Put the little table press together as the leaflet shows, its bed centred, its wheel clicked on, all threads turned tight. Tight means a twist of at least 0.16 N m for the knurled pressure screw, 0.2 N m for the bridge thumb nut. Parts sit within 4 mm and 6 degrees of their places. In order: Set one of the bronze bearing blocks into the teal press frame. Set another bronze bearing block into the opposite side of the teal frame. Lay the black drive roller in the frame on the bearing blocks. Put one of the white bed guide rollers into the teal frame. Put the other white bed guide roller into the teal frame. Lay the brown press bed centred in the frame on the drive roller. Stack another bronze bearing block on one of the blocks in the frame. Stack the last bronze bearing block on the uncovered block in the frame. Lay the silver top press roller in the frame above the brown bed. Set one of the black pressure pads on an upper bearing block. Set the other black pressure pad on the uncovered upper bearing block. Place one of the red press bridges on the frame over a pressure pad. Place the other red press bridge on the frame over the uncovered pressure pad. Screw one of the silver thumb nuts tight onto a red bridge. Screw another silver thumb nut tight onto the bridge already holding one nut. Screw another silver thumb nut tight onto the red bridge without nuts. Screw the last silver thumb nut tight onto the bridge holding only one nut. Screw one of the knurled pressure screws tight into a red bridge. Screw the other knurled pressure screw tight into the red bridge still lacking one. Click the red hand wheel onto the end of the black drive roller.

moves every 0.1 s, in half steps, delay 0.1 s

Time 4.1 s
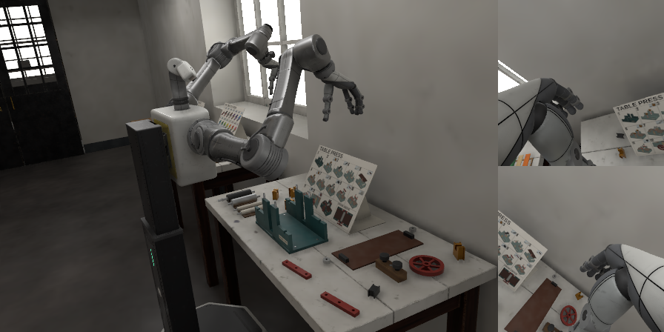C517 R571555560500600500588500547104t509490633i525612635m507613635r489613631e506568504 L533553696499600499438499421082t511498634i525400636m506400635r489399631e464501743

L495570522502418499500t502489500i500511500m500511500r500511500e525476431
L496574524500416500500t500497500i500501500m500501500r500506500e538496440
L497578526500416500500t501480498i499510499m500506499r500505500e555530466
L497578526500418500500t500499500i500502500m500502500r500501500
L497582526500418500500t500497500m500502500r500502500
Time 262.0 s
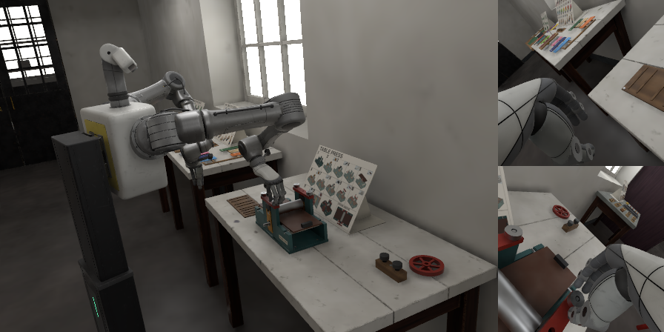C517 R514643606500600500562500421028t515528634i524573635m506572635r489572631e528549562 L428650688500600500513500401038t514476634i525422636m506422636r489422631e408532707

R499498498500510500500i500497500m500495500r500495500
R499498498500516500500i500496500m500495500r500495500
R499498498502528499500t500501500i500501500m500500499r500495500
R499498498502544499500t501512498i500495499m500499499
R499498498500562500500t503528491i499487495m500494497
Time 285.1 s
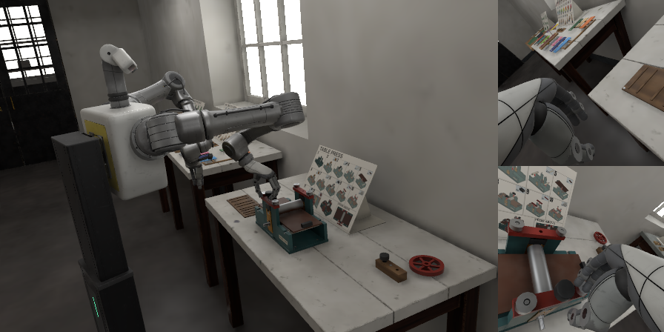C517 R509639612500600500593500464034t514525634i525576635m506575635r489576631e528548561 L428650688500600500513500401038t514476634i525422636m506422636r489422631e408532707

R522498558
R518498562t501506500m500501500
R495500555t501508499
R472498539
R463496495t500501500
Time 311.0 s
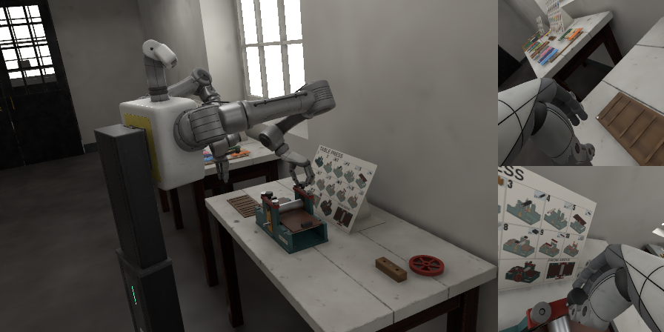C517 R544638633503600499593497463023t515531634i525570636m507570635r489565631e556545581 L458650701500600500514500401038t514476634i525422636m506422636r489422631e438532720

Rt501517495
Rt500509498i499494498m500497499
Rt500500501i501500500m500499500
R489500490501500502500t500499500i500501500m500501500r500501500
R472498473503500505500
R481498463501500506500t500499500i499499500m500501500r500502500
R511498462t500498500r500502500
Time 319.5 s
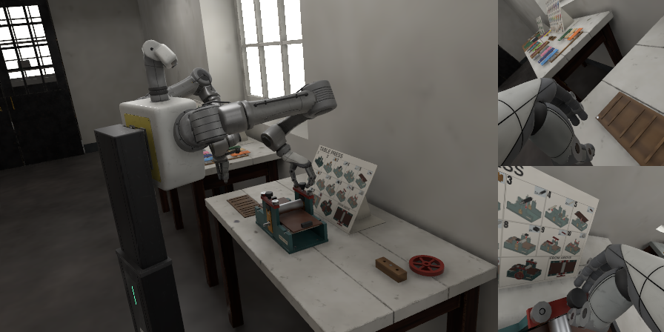C517 R542639631500600500593500464035t514525634i525578636m507576636r489576631e557545579 L458650701500600500514500401038t514476634i525422636m506422636r489422631e438532720

R526500470
R537498505
R531498538
R522498558
R519500564
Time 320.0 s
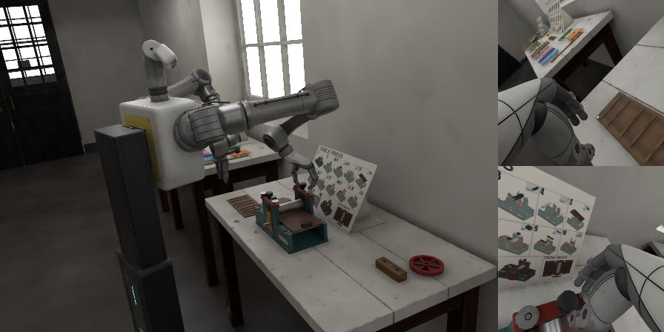C517 R547639632499600500593501464043t513517635i525577636m507576636r489576631e557544579 L458650701500600500514500401038t514476634i525422636m506422636r489422631e438532720

R498500558t502510499
R473498541t501504500
R463496495t500501500
R467496453t500499500
R487498444
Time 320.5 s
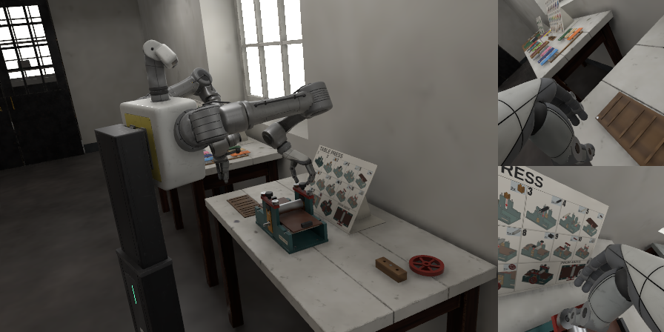C517 R544639641500600500593500464034t515526634i525577636m507576636r489582632e555545584 L458650702500600500514500401038t514476634i525422636m506422636r489422631e438532720

R506500455r500494499
R507500477m499496499r500499500
R504500494
hold
hold
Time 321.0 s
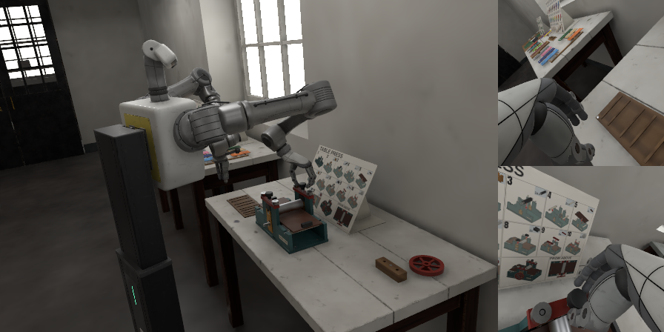C517 R545640634500600500593500464035t514525634i525577636m506576635r489576632e557545580 L458650701500600500514500401038t514476634i525422636m506422636r489422631e438532720

R499498498500502500500t500501500i500498500m500498500r500498500
R498498496500504500500t501504500i500494500m500495500r500494500
R498498496500510500500m500495500
R499498498500518500500t501504500i500494500m500495500r500494500
R499498498500530500500i500498499m500499499r500495500
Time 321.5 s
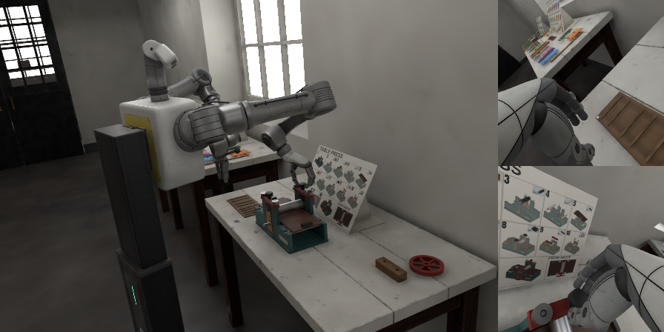C517 R545640634500600500591500458028t515527634i525571636m506571635r489571632e556546581 L458650701500600500514500401038t514476634i525422636m506422636r489422631e438532720

R499500498500544500500t502519495i499490497m500495498
R501500497500564500500t504535487i498482493m500491496
R501498497500582500500t505542481i497478491m500488495e492526521
R500498496500596500500t505540481e490514522
R500498496500604500500t505541481i497477491m499486495r500497500e491514519
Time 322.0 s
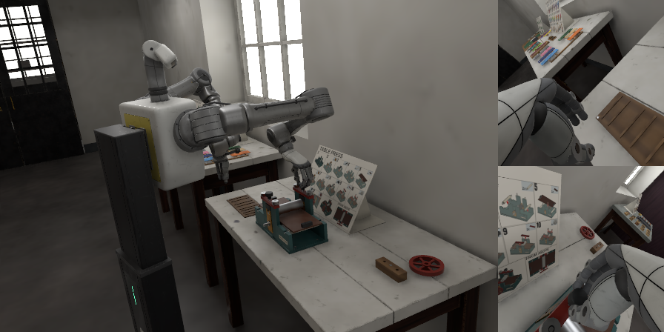C517 R545640634500600500553500415022t515531634i525569635m506570635r489567632e555551585 L458650701500600500514500401038t514476634i525422636m506422636r489422631e438532720

R500498496500608500500t505540482i497476491e497516503
R500498496500610500500t504538483
R500500496503610501500t503535485i498478492m500486495
R497500495503608501500t503531488i499480493m501488496
R498500496503608501500t502528489i499481493
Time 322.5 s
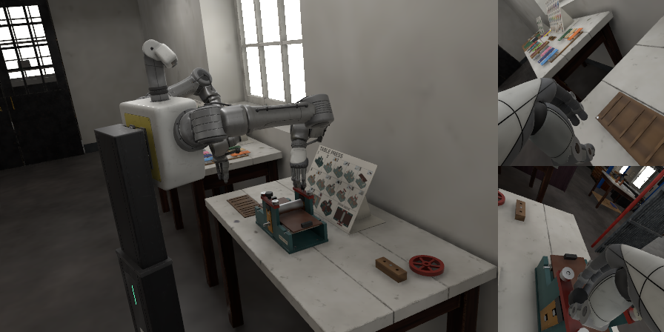C517 R545640633500600500455500411022t515532634i525569635m505570635r489564632e557559579 L458650701500600500514500401038t514476634i525422636m506422636r489422631e438532720

R498500496503608501500t501526490i498484494m501490496
R498500496502608499500t501524492i498485495m500490496
R499500498500610500500t501523493i498486496
R499500498503610501500t501523493m499491497
R499500498504608500500t501523493
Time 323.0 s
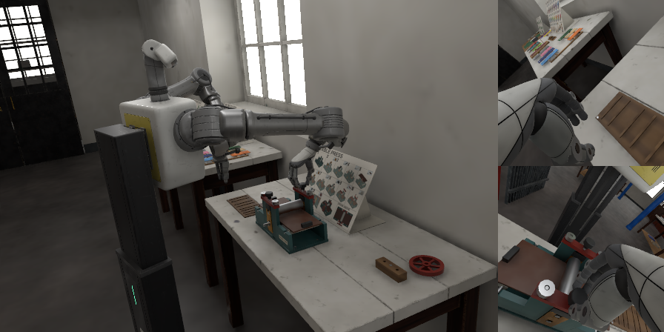C517 R544640633500600499400500493023t515531634i525569635m507571635r489564632e562565556 L458650701500600500514500401038t514476634i525422636m506422636r489422631e438532720

R499500498502596499500t501523492m500491497
R500500500503578501500t501523492
R500498500503546501500t501523492
R500498500t501524492i498485495m500490497
Rt501524491m500489496
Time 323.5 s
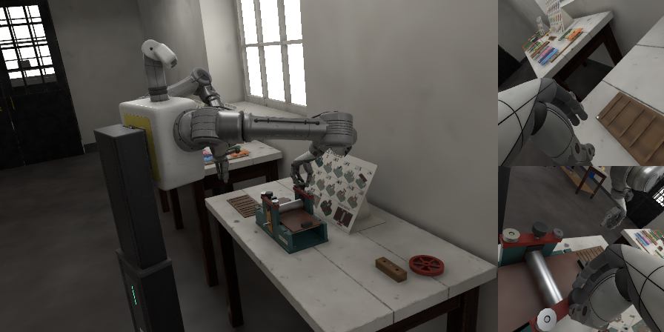C517 R544640633499600499418499557023t515531634i526569636m507571636r489564632e563564541 L458650701500600500514500401038t514476634i525422636m506422636r489422631e438532720

Rt501524492
R500498500501504497500t501523492i497485495
R500500500501528497500t501523492
R500500500501548497500t501523492m499490496
R499498498501536497500t501523492
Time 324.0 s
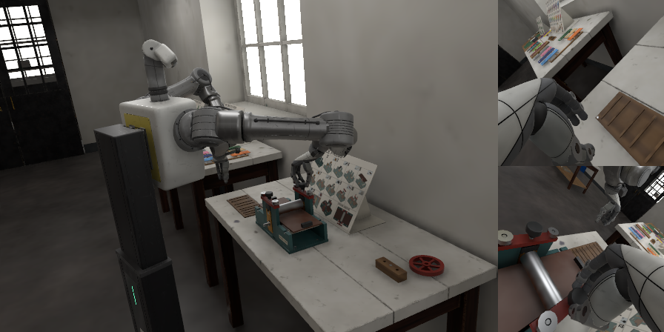C517 R544640633499600500427499569022t515531634i526569636m507571636r489564632e563562537 L458650701500600500514500401038t514476634i525422636m506422636r489422631e438532720

R500498500501514497500t501523492
Rt501523492
Rt501524492
R500498500501500497500t501525491i497484494m500489496
R500498500501510497500t501525491
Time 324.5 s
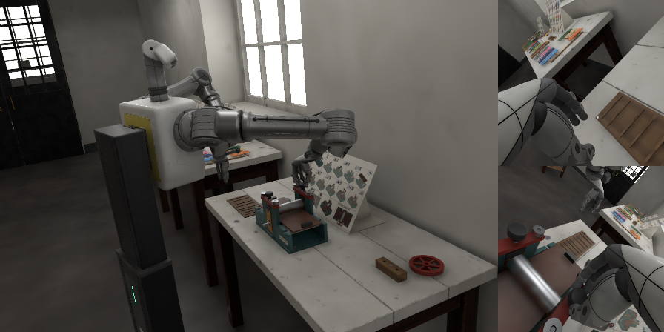C517 R544640633499600500437500578022t515531634i525569635m507571635r489564632e563561536 L458650701500600500514500401038t514476634i525422636m506422636r489422631e438532720

R500498500501522497500t501525491
R500498500501538497500t501526491
R502498499501550497500t502527490m499489496
R502498499501546497500t502527490
R502498499502534499500t502527490e501456513 Le500500500
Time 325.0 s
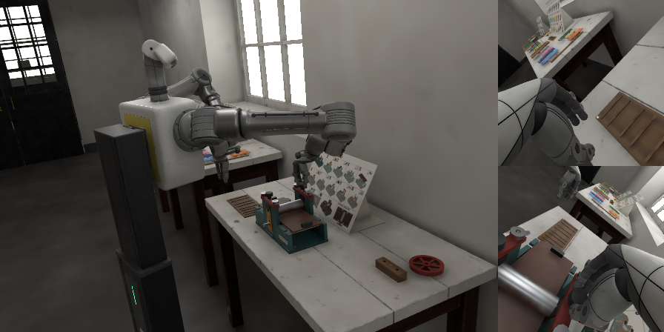C517 R544640633500600500466500594022t515531634i525569635m507571635r489564632e563553533 L458650701500600500514500401038t514476634i525422636m506422636r489422631e438532720

R501498502500528500500t502527490i497484494
R501498502499528498500t502527490e501436535
R499500503501528497500t502527490e496416559
R496500502501526497500t502527490e485386595
R496498502500524500500t502529490
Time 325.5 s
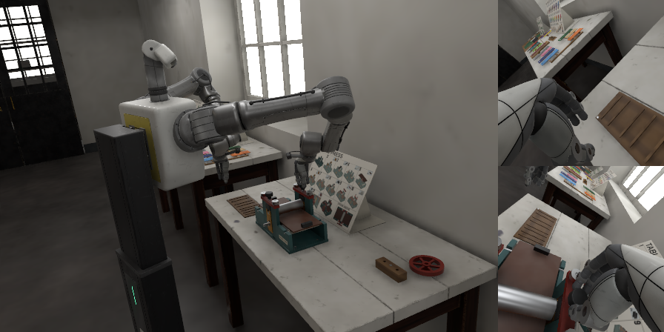C517 R543640633499600501491499600022t515530634i525567635m506570635r489564632e562532546 L458650701500600500514500401038t514476634i525422636m506422636r489422631e438532720

R500498500499524498500t502531489m500489496
R503496501499524498500t502531488e470434582
R504494500501524497500t502531489i498487496e494486516
R506496499501524497500t502530489i498489496e509512481
R509498496500520496500t502529490i498490497e508514483
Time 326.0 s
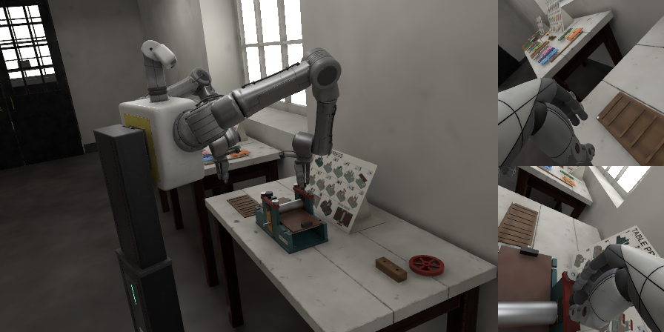C517 R543640634498600500513500599022t515530634i525565634m507571635r489564632e557520560 L458650701500600500514500401038t514476634i525422636m506422636r489422631e438532720

Rt501527491i498491497m499489496
Rt501524492m499489496
Rt501522493i498491497
Rt501521493i498492497m499490496
R506498499500516500500t501520494e499500507
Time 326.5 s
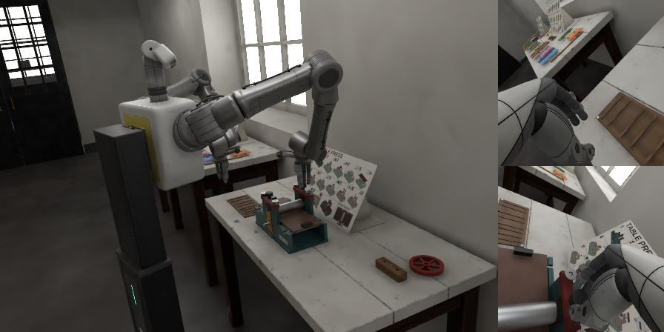C517 R543640633499600500517500599022t515530634i525567635m507571636r489564632e558521558 L458650701500600500514500401038t514476634i525422636m506422636r489422631e438532720

R506498499500544500500t501520494e496498520
R505498497499548498500t501525492i498490497e495498522
R505498496498526496500t502528490i498489496
Rt502530489i498486495m500491496
Rt502530489i497486495
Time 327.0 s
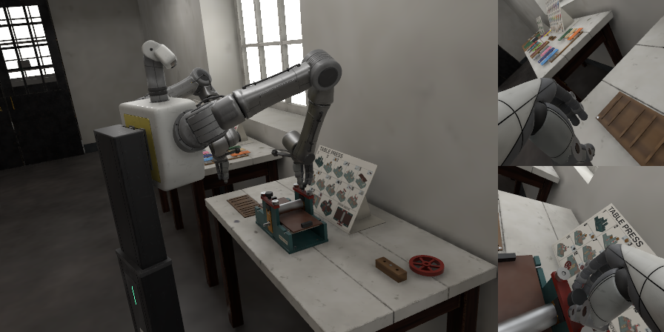C517 R544640634499600500542501591022t515530634i526567635m506570635r489564632e557520561 L458650701500600500514500401038t514476634i525422636m506422636r489422631e438532720

Rt502531488m500490496
R501498497501502497500t501516496i498493498m500495499
R501498497501506497500t500499500i500499500m500499500e503506501
R503498497499508498500i501500500m499500500r500501500e503508501
R501500497499510498500i500501500m500501500e503508501
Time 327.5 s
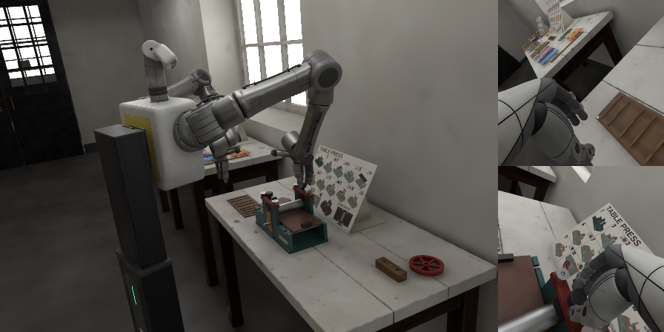C517 R544640634499600500546500589026t515527634i527569635m506570635r489564632e557521561 L458650701500600500514500401038t514476634i525422636m506422636r489422631e438532720

R498500496499508498500t500500499r500502500
R498498496500506500500i499501500m500502500r500502500e503510497
R499486498500504500500t499496500i500504500m500505500r500506500e504506485
R500466496t499493500i499510499m500509500r500512500e501492473
R517472475500504500500t498491500i499513499m500511500r500513500e509504439
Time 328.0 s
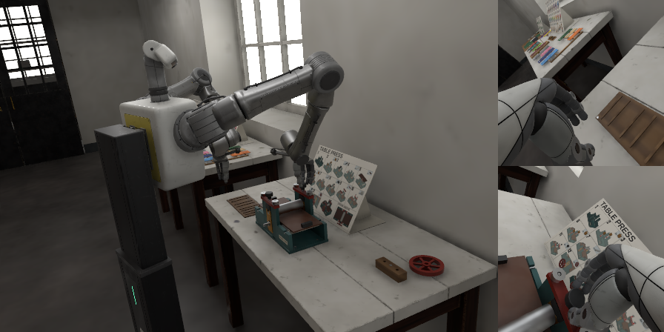C517 R545637633500600500550500586034t514524634i526574635m506576635r489571632e558521557 L458650701500600500514500401038t514476634i525422636m506422636r489422631e438532720

R548502442503510501500t498490500i499513500m500512500r500515500e520546391
R571528421504514505500t498490500i499511501m500511500r500515500e519578365
R581540409504516505500t498490500i500510501m500511500r500514500e507586358
R583542408504516505500t498490500i500510500m500511500r500513500e493580366
R581540409504516505500t498489500i500511500m500511500r500511500
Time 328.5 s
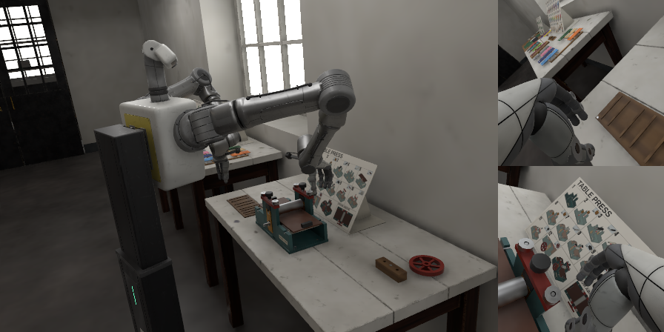C517 R563643613496600503561500580068t512509634i525593636m506594635r489594632e560538523 L458650701500600500514500401038t514476634i525422636m506422636r489422631e438532720

R580538412503518503500t498489500i500511500m500511500r500511500
R579538413503518503500t498489500i500511500m500511500r500511500
R579538413503518503500t498489499i500510500m500511500r500511499
R580538410503516503500t499492499i500508499m500508500r500509499e483526453
R580536410503516503500m500505500
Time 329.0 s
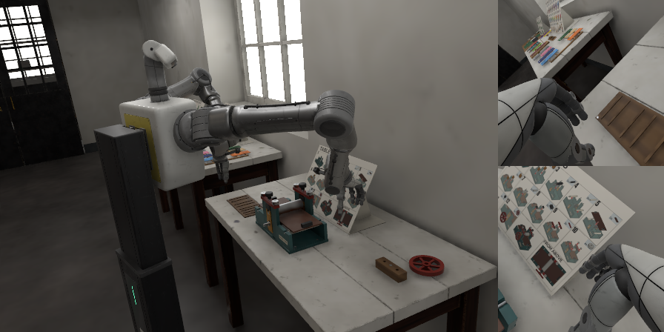C517 R586654589493600507572500569103t509492633i525611635m507611635r489611631e554546504 L458650701500600500514500401038t514476634i525422636m506422636r489422631e438532720

R580536410503518503500r500502500
R580534410505518502500
R580532410505518502500
R580532410505516502500
R579530413505516502500
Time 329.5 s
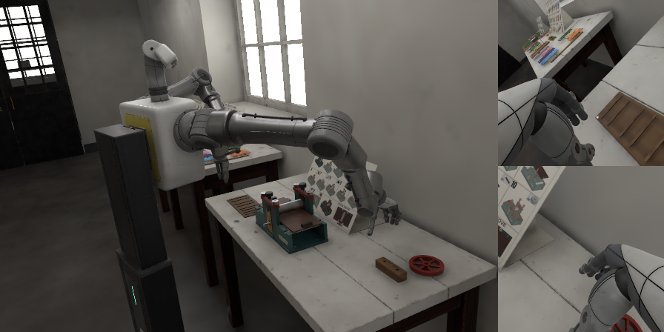C517 R611665562491599513583501556104t509490633i525608636m507613635r489613631e549558493 L458650701500600500514500401038t514476634i525422636m506422636r489422631e438532720

R580530412505518502500
R580528412504518500500
R572526418504516500500
R564524429502514499500e499562518
R553520442502512499500e503556525
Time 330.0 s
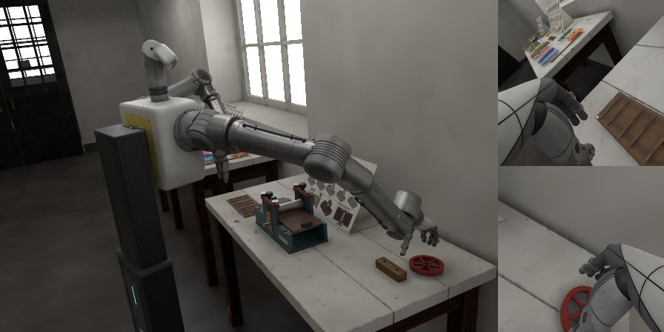C517 R630672541490598518590501544104t509490633i525608636m507613635r489613631e547573493 L458650701500600500514500401038t514476634i525422636m506422636r489422631e438532720

R538520458502508499500e502548528
R522512476
R507504492499502498500
hold
hold
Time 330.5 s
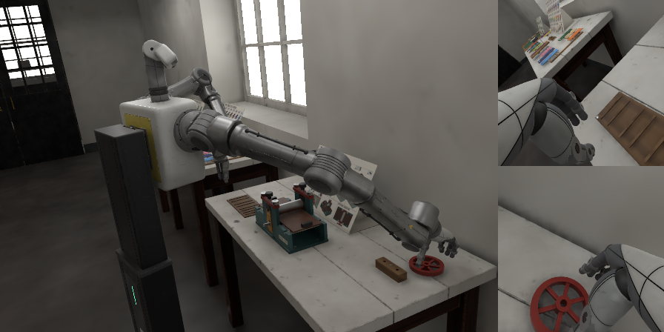C517 R636676535491598519592500540104t509490633i525608636m507613635r489613631e547580496 L458650701500600500514500401038t514476634i525422636m506422636r489422631e438532720

hold
hold
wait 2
R495496503
hold
hold
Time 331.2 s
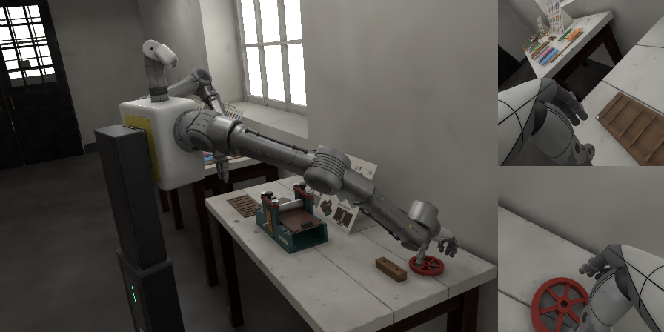C517 R636676535491598519592500540104t509490633i525608636m507613635r489613631e547579496 L458650701500600500514500401038t514476634i525422636m506422636r489422631e438532720

hold
Rt500499500i500507498
Rt499492497i500515494m500506497r500502499
Rt498482491i500525486m500516490r500511494
Rt497476485i500526481m500524482r500522486
Rt498479485i500521481m500523481r500522483
Ri500512487m500515486r500519484
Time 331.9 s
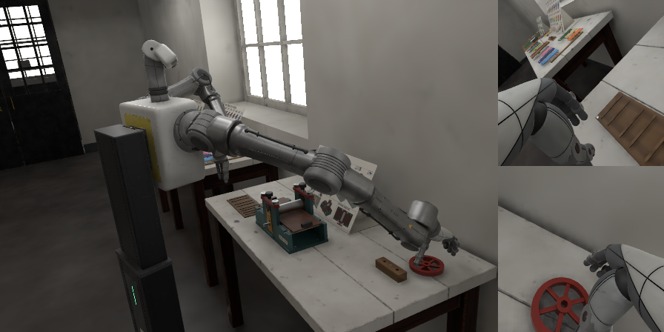C517 R636676535491598519592500540104t506469622i525634621m507632622r489629622e547579496 L458650701500600500514500401038t514476634i525422636m506422636r489422631e438532720

Rr500510490
hold
Rr500502498
R494502505t500501501i500496504m500497504r500495505
R489512514t501505503i500493507m500493507r500491508
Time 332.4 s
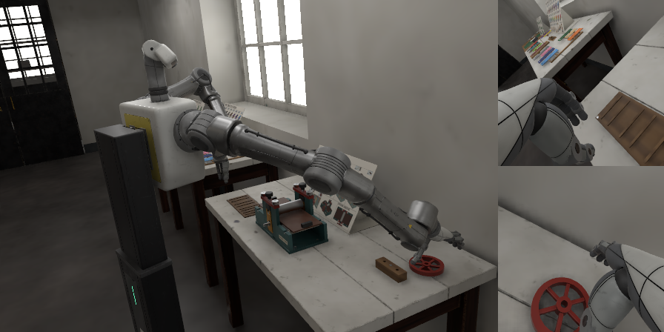C517 R636676535491598519592500540104t506461615i525642612m507642612r488643609e547579496 L458650701500600500514500401038t514476634i525422636m506422636r489422631e438532720

R486522517t501508507i500490510m500490510r500488510
R486526517t501511509i500489509m500489509r500489509
R489528514t501512508i500488509m500489509r500489509
R492526510t501511505i500489508m500489508r500489508
R494518505t501509504i500489508m500489508r500489508
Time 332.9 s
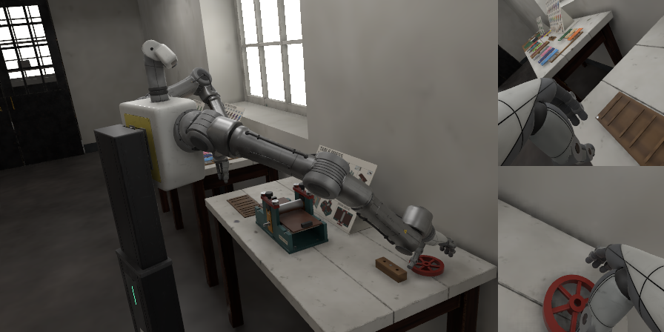C517 R633683539491598519592500540104t507474625i525627626m507628626r489626624e546585499 L458650701500600500514500401038t514476634i525422636m506422636r489422631e438532720

Ri500489507m500489507r500489506
Rt500504501i500488506m500489506r500489504
Rt500504501i500488503m500489503r500489502
R496498502t501507504i500495502m500494501r500497501
Rt501508504i500498500m500495500r500497500
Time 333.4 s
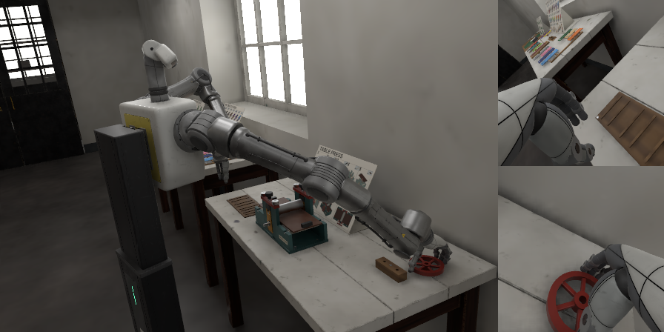C517 R633685540491598519592500540104t508484630i525609635m507610635r489609631e546586499 L458650701500600500514500401038t514476634i525422636m506422636r489422631e438532720

Rt501509503m500496500r500498500
Rt501505502i501500500
Rt500510502i500495501m500496500r500496500
Rt500534503i499481503m500489500r500495501
Rt502555499i498469502m500483500r500492501
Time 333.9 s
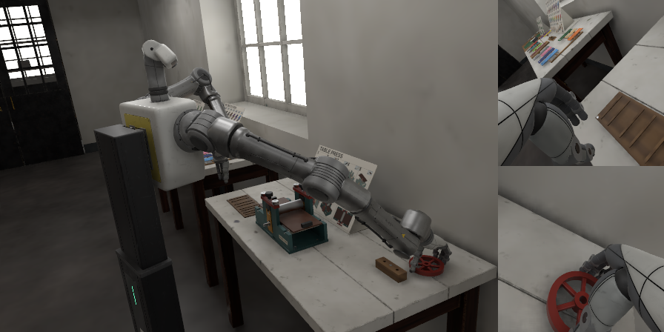C517 R633685540491598519592500540101t509491633i525607636m506608635r489607631e546586499 L458650701500600500514500401038t514476634i525422636m506422636r489422631e438532720

Rt502551499i498473502r500492501
Rt501549501i498472501m500481500
Rt501545501i498474501
Rt500544502i498476501m500482500r501493501
Rt500544502i498478501m500484500
Rt500543502i498480501m500485500
R496486500t500541503i498481501
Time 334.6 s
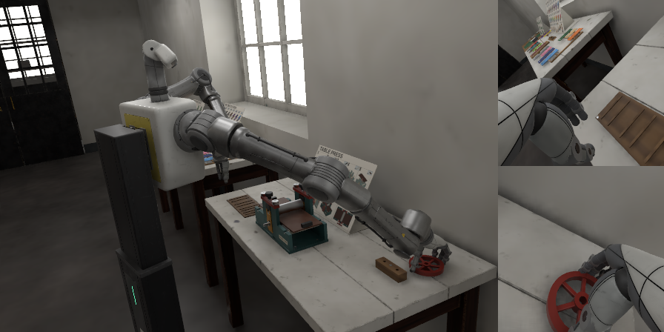C517 R633685540491598519592500540098t509491633i526604636m507607635r489606631e546586499 L458650701500600500514500401038t514476634i525422636m506422636r489422631e438532720

R495464498499500498500t500541503
R475442498492492497500t500540503m500486500r500495501
R436432499478474495500t502556499i497473500m500481499r500493501
R402440497467460491500t502558498i497471500m500480499
R379458496463452486500t502558498
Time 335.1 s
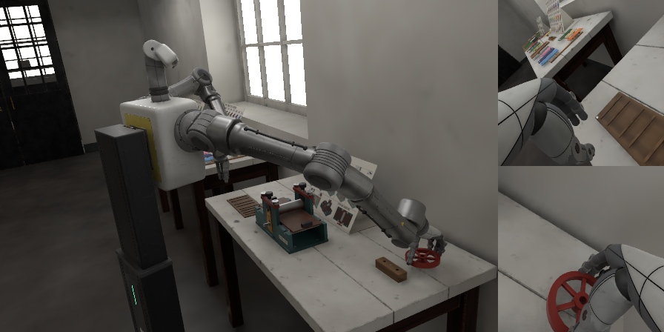C517 R621672539495600503584503555097t509492634i526604636m507607635r488606632e546565489 L458650701500600500514500401038t514476634i525422636m506422636r489422631e438532720

R369478497460448481500t502558498
R366490496461446478500t501557498
R365498499462446476500t501551500i498474501m500482500
R363502500465446472500t500546501i498477501m500483500r501494500e498464501
R360506503468446469500t500543502i498479501m500484500e501488502
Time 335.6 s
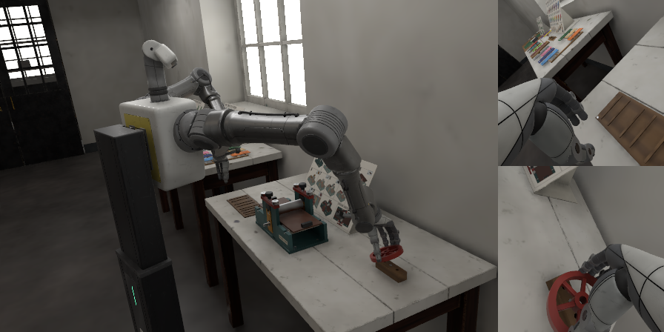C517 R591669538521594474554511583097t509492634i526604636m507607635r488606632e543547485 L458650701500600500514500401038t514476634i525422636m506422636r489422631e438532720

R362508507473448466500t500549501i497475501m500482500e498518496
R362508511477448464500t501556499i497471501m500480500r501492501e499544498
R364510517481450463500t501557498i497470500m499480499r501491501e503562501
R369510526486452460500t501557498e503586505
R372512533489452461500t501559498i497469500m500479499e497608512
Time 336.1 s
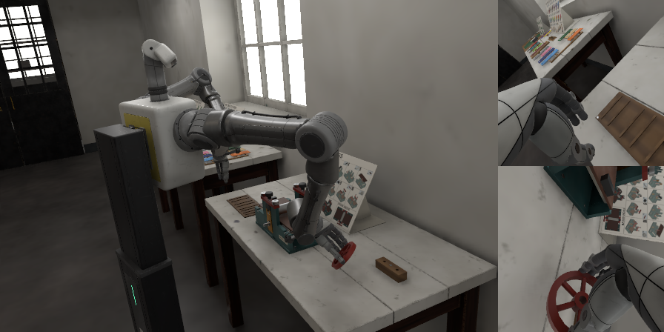C517 R556671541565572475515520597097t509492634i526604636m507607635r489606631e543560484 L458650701500600500514500401038t514476634i525422636m506422636r489422631e438532720

R377512539491454462500t501559498e498614523
R382512550497458464500t501558498e488622526
R389510560500462467500t501558498i497470500e474622521
R395508568502466471500t501557498e471620533
R402508579503468472500t501557498e475612551
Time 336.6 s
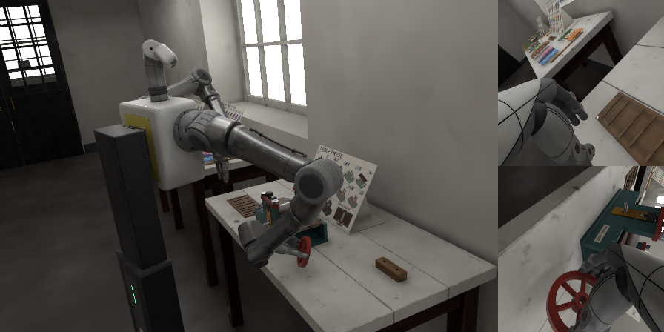C517 R525673555589545504483524596097t509492634i526604636m507607635r489606631e538593491 L458650701500600500514500401038t514476634i525422636m506422636r489422631e438532720

R413506589502472477500t501557498e476602562
R421504596504476480500t501557498m499480499e477592568
R427504600504480485500t501553499i497472500m499481499e475584574
R433504604503484488500t500548501i497475501m499482500r500492501e474576578
R441502607504486489500t500544502i497477501m500483500r501493501e474568582
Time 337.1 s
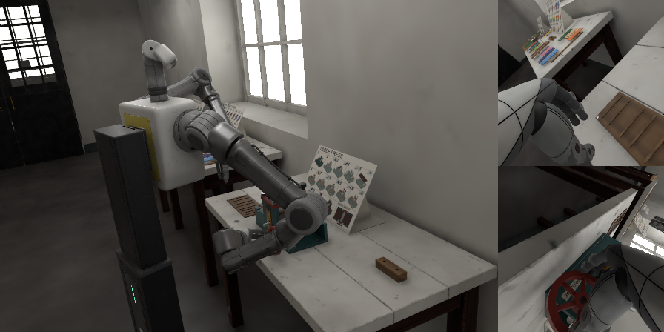C517 R503674582593526526467526591097t509492634i526604636m507607635r489606631e530618510 L458650701500600500514500401038t514476634i525422636m506422636r489422631e438532720

R453502603503490492500t499541502i497479501m500485500e477554579
R461502593503492497500t499539502i497481501r501494501e477542570
R471504575t500552500i497474501m500482500r500493501e483530559
R480506556500496500500t501555499i497472500m500481499
R487504535t501557498i497470500m500480499r501492501
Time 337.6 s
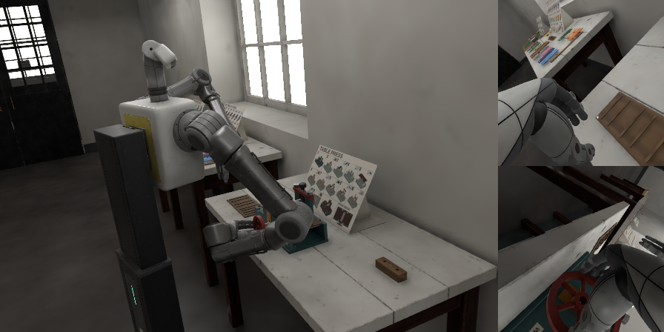C517 R492675607592520533462526589098t509492633i526604636m507607635r489606632e524630527 L458650701500600500514500401038t514476634i525422636m506422636r489422631e438532720

R494502511t501557498
R498500501t501557498
Rt500553500i497472501m500481500
Rt500546501i497476501m500483500r501493501
Rt499542502i497478501m500484500r501494501
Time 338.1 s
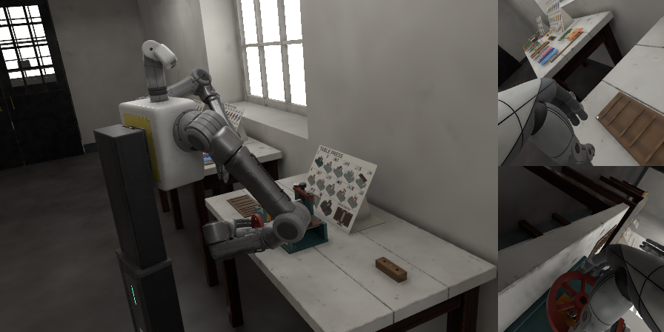C517 R492676610592520534461526588098t509492633i526604636m507607635r489606632e523631529 L458650701500600500514500401038t514476634i525422636m506422636r489422631e438532720

Rt499539502i497480501m500485500r501495500
R500498496t499537503
Rt499536503i497481501m500486500
R498500496t499535503i497482501
Rt500551501i497473501m500482500r500492501
Rt501555500i497471501m500481500
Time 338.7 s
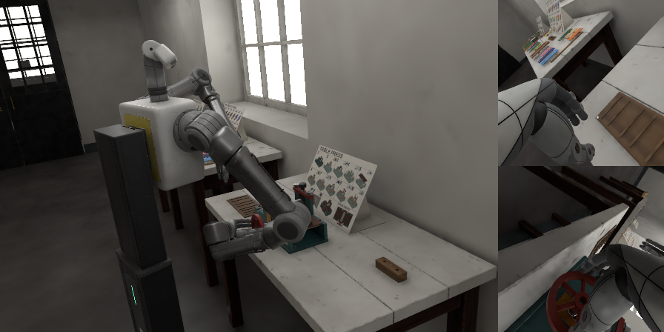C517 R492676610592520534461526588098t509491633i526604636m507607635r489606631e523630528 L458650701500600500514500401038t514476634i525422636m506422636r489422631e438532720

R500498500502500499500t501555499
R503498503502502495500t501556499i497471500m500480499
R506498504503502492500t501558498i497469500r501491501
R509500505t501559498m499479499
R511498504501500497500t501559498i496469500
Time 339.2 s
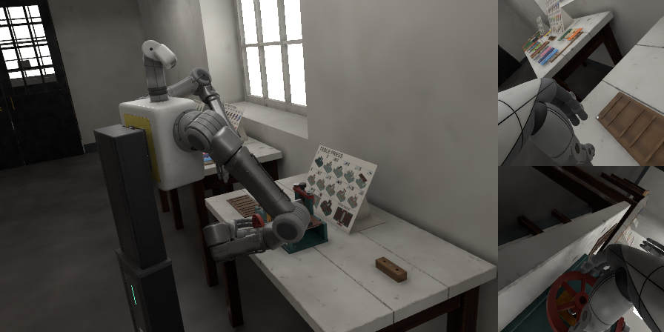C517 R493676611593516534463526589097t509492634i526604636m507607635r489606631e523631529 L458650701500600500514500401038t514476634i525422636m506422636r489422631e438532720

R510498502t501558498
R507498501t501558498m500479499
R504496500t501558498
R501496502t501558498
R502498504t501558498
